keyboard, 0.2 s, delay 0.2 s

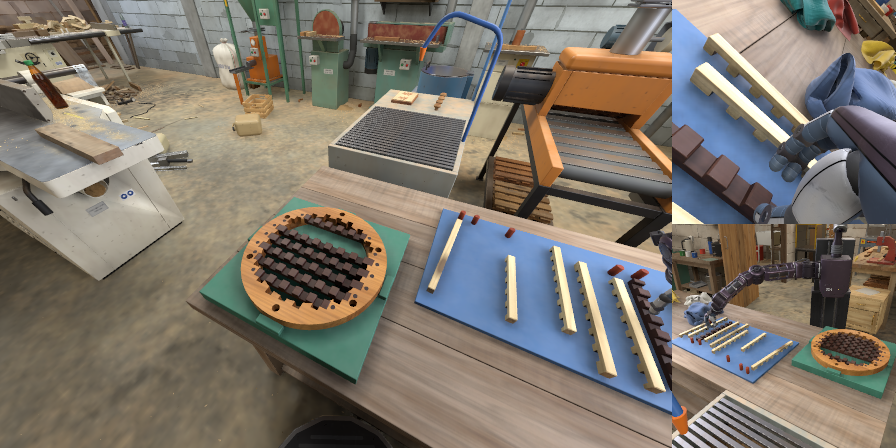R 690 481 219, 0 100 0, 89 0 -46, 26, tips 13 20 104, 20 58 105, 5 58 105, -8 34 56, -18 33 50. Base. Camera 535, 0 70 71, 100 0 0

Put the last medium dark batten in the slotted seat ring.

> x1
